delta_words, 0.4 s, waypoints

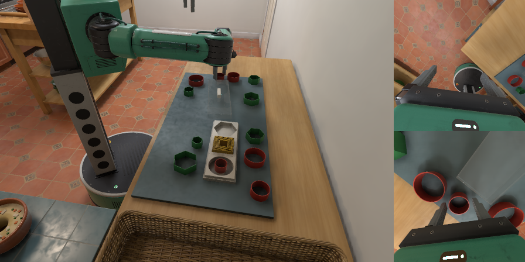R 124 604 1153, 0 100 -1, -70 0 -71, 64. L -49 368 1558, 0 100 0, 39 0 -92, 110. Base. Camera 1448, 0 66 75, 100 0 0

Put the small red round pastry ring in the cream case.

R right 0 tipleft 1 close 20 L right 0 tipaway 0 B500500500
